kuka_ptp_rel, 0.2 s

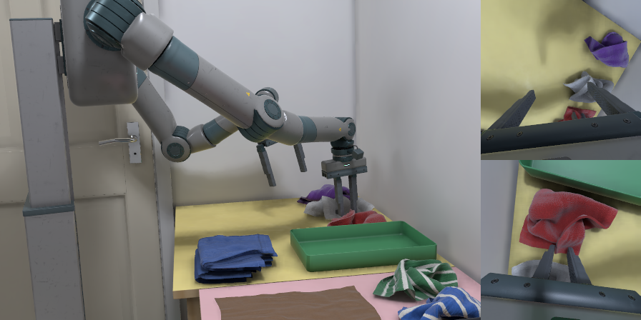R joints 50 -2 -42 40 29 -79 -58, 742 -62 804, 8 2 -100, -99 9 -8, 31. L joints 27 7 -28 100 16 -107 -40, 614 99 901, 23 -7 -97, 93 32 19, 127. Torso joints 867. Base. Camera -46 -1543 1267, 29 94 -17, 95 -30 -5

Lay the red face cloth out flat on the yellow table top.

R: PTP_REL {A1 -0.07, A2 0.09, A3 -0.02, A4 0.33, A5 -0.01, A6 -0.26, A7 0.08}
R: GRIP(26.5)
